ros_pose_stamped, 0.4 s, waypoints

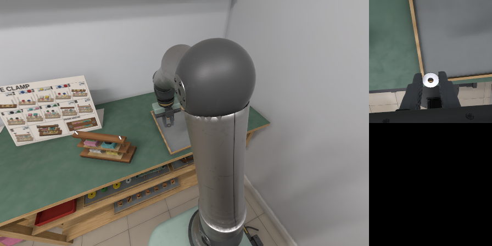R 469 1 909, 0 0 -100, 0 -100 0, 23. Base. Camera 7 118 1394, 64 -28 -72, -39 -92 0
pose: {position: {x: 0.4688, y: 0.0015, z: 0.9092}, orientation: {x: 1.000, y: 0.002, z: 0.001, w: 0.002}}
gripper: {position: 0.0229}
base: {forward: 0.0000, left: 0.0000, turn_left: 0.000}

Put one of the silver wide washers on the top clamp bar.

pose: {position: {x: 0.5094, y: 0.1371, z: 0.9457}, orientation: {x: 1.000, y: 0.002, z: 0.005, w: 0.004}}
gripper: {position: 0.0170}
base: {forward: 0.0000, left: 0.0002, turn_left: 0.000}
